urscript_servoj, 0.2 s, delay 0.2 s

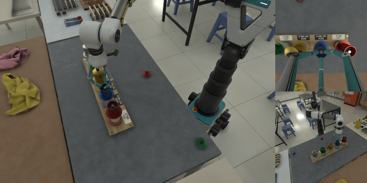R joints 103 41 -110 73 102 -80 -6, 691 -349 179, 0 0 -100, 81 59 0, 22, tips 0 -16 200, 16 9 200, -15 9 200. Torso joints 404. Base. Camera 998 184 860, -44 -44 -78, -69 73 -2
servoj([1.7898, 0.7150, -1.9279, 1.2737, 1.7770, -1.4021, -0.1121])
rq_move(223)
set_thumb([0.000, -0.016, 0.200])
set_index([0.016, 0.009, 0.200])
set_middle([-0.015, 0.009, 0.200])
set_torso([0.404])
set_base([0.000, 0.000, 0.0000])

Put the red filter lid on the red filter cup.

servoj([1.8150, 0.7480, -1.9308, 1.3356, 1.7743, -1.4123, -0.0849])
rq_move(207)
set_thumb([0.000, -0.025, 0.200])
set_index([0.021, 0.012, 0.199])
set_middle([-0.021, 0.012, 0.199])
set_base([0.000, 0.000, -0.0001])
